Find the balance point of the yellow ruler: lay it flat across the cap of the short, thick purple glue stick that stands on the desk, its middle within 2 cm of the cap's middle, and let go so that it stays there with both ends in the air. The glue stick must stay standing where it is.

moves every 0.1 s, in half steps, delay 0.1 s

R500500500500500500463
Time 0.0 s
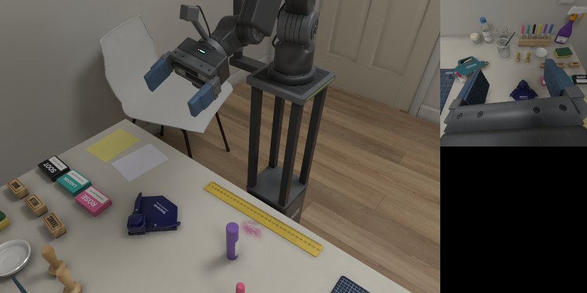C540 R476580382439532428421485560094

R503494497504500499500
R511484491510498501500
R527482484518492497500
R540488480526486492500
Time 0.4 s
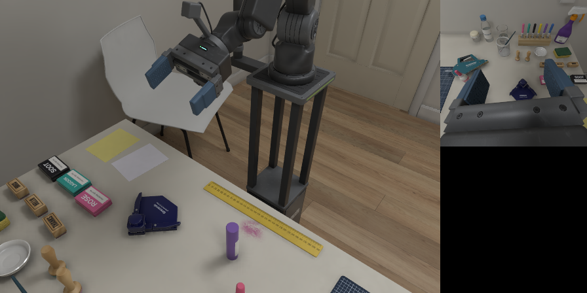C540 R479577380440537429420481557085

R554502478530474487500
R563514477528464484500
R553524486524466485500
R539520492515472488500
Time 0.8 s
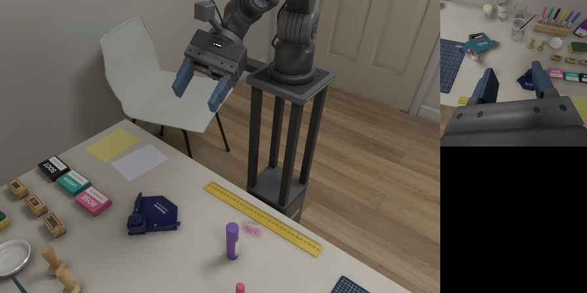C540 R490580376461556427408481535057

R528514492509478492500
R524512491504478493500
R522514492503480492500
R523518493504474493500
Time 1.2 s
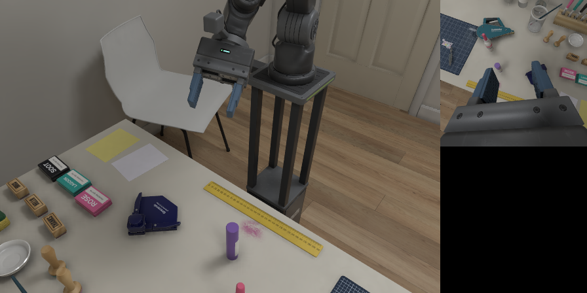C540 R496583374475562425403485519057

R535534495508462490500
R544546496506450487500
R545554498503446486500
R541562503500444487500
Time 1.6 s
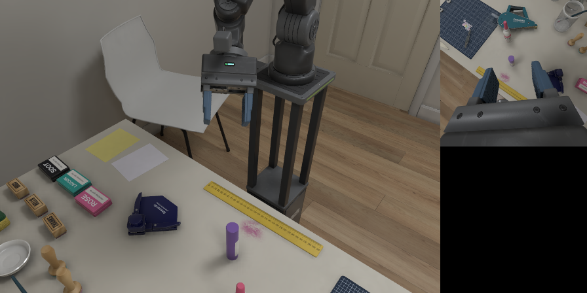C540 R504591373505566425401493487057

R539570509496442488500
R542574514494442487500
R544580519493442489500
R546580522494444492500
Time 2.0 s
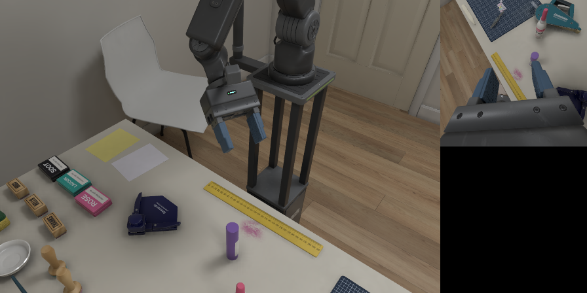C540 R513607376541561432415499448057

R542572520496450494500
R535558516497460495500
R526542511499472496500
R518526508499482497500
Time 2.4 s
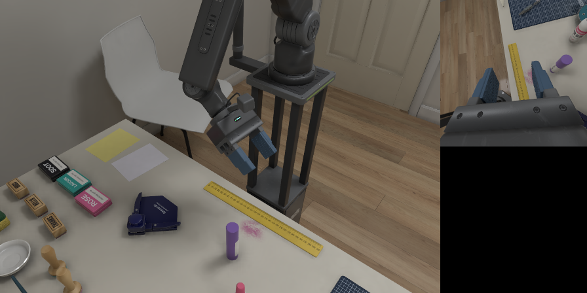C540 R520620379562558446434501425057

R509512505500490500500
hold
hold
R500526494503500503500
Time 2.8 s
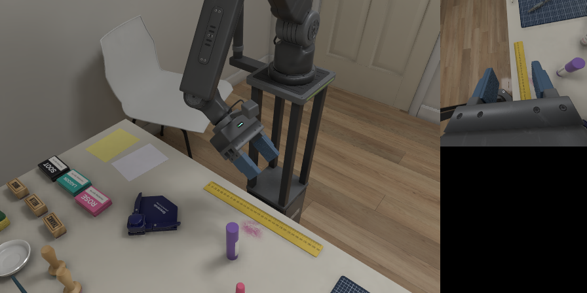C540 R521621380564557449437501422057

R501552490504500506500
R502574488506500508500
R502582488504500508500
R501588490504500506500
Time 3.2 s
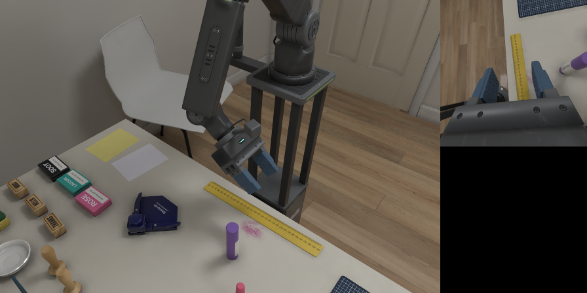C540 R521635378561562451437500422057

R501586492505500504500
R499572496
R501554498
R501536498
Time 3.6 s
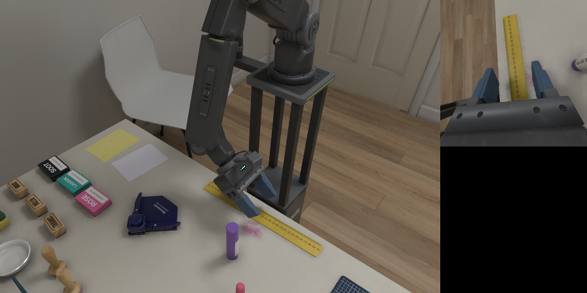C540 R522650376561564453438501422057

R500522500499500502500
R500510500
hold
hold
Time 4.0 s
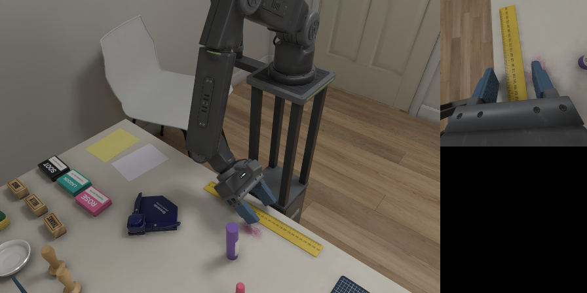C540 R522653376560564453438501422057

hold
R500502500
R500504500
R500508500
R500508500
R500508500
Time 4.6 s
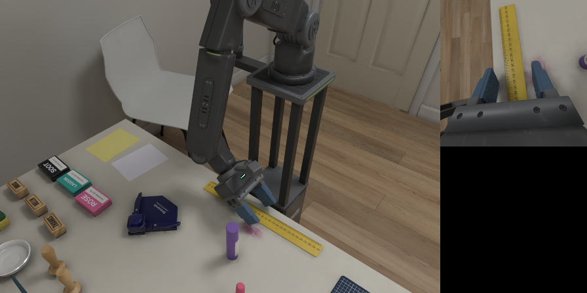C540 R522654376560564453438501422057

R500500500
hold
hold
hold
hold
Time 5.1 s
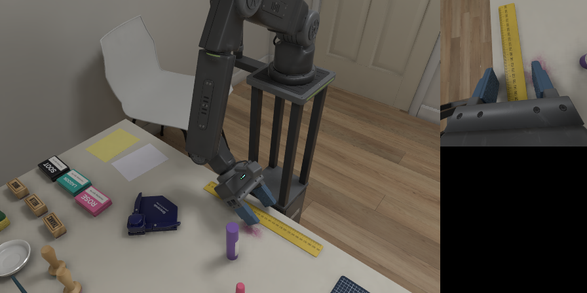C540 R522654376560564452438500422057

hold
R500500500500500500460
R500500500500500500460
R500500500500500500460
R500500500500500500460
R500500500500500500460
R500500500500500500462
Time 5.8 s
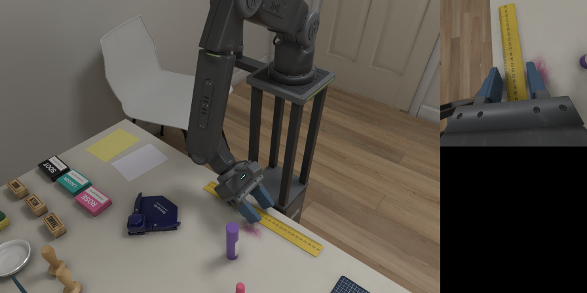C540 R522654376560564452438500422034

hold
hold
R500496500
R500484500
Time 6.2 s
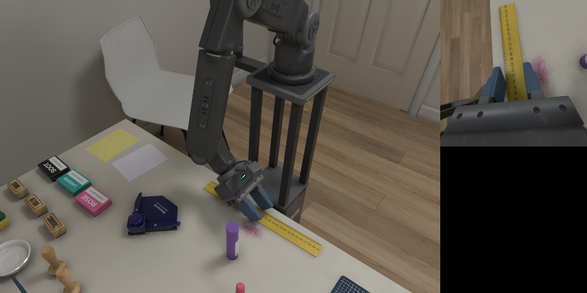C540 R522654376560564452438500422033

R498468499
R499450497
R496434492
R494422487
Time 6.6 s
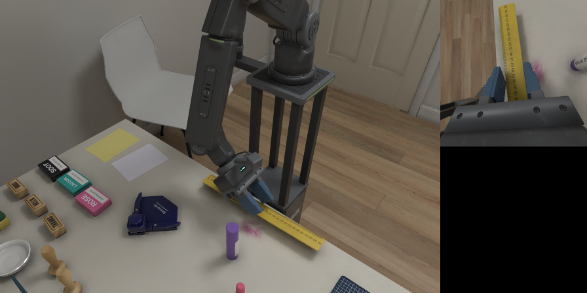C540 R521644376560564452437500422033

R489418482
R482420471
R477432461
R475454460
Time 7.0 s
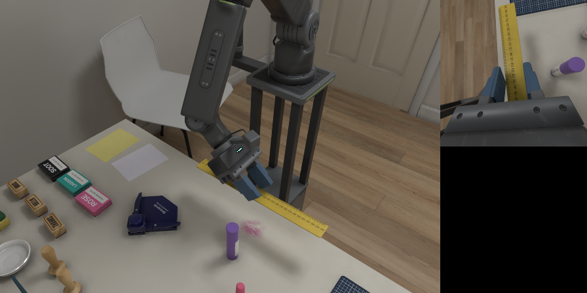C540 R518628370560565453438501422033

R482474466
R489490482
hold
R500500500
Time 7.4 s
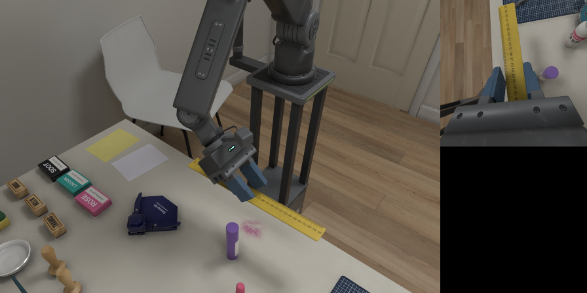C540 R515625366560564453438501422033

hold
hold
R492502487
R481502468
R472504451
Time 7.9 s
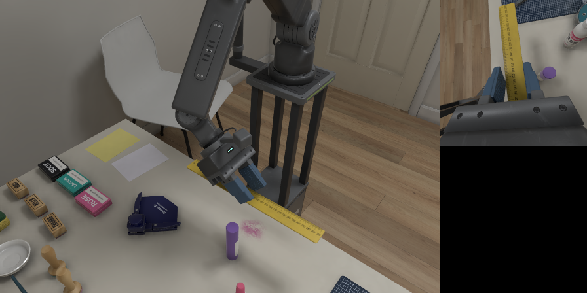C540 R513625362560564453438501422033

R468506443
R471512448
R475516460
R483518475
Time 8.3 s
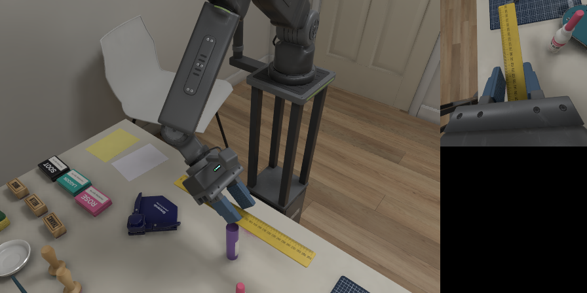C540 R507627352560564453438501422033

R492516487500502500500
R497512495
R499506497
hold
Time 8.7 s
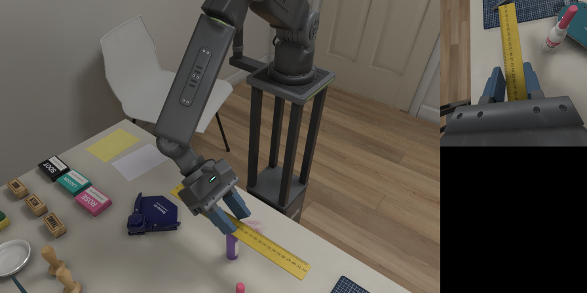C540 R506630350560564452437501422033

hold
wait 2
R500504500
R500506500
R500506500
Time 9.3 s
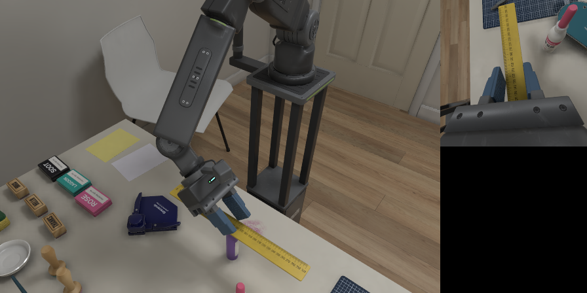C540 R506630350560564452437501422033

R500506500
R500500500
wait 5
R500500500500500500525
hold
hold
hold
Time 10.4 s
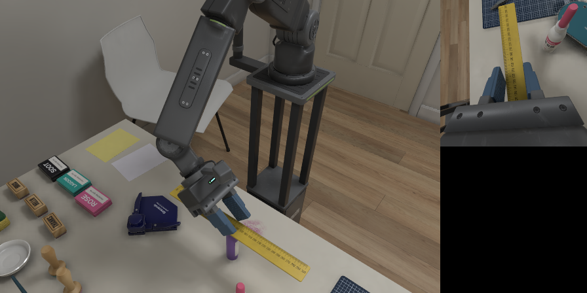C540 R506630350560564452437501422034

hold
hold
hold
hold
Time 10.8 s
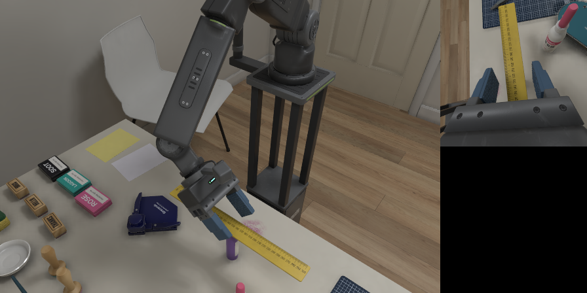C540 R506630350560564452437501422058

R499496502
R499486502
R497474503
R492458506
R485446514
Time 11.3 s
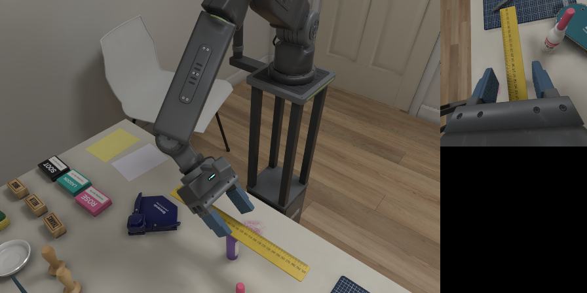C540 R506627351560564452437501422058

R474440521
R466440527
R460444531
R459450535
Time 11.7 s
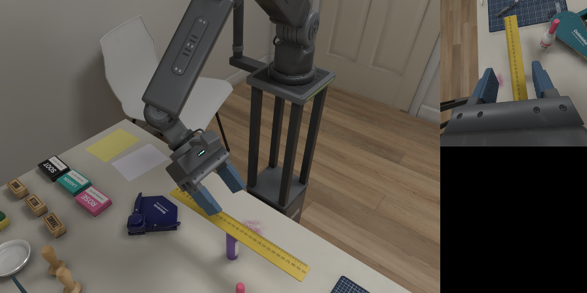C540 R500614355560564452437500422058

R462462532
R472474522
R485486512
hold
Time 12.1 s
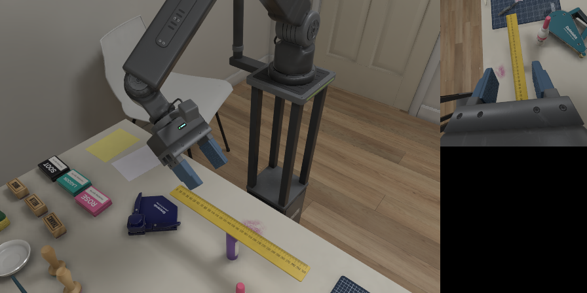C540 R493607361560564452437501422058

R500500500
hold
hold
hold
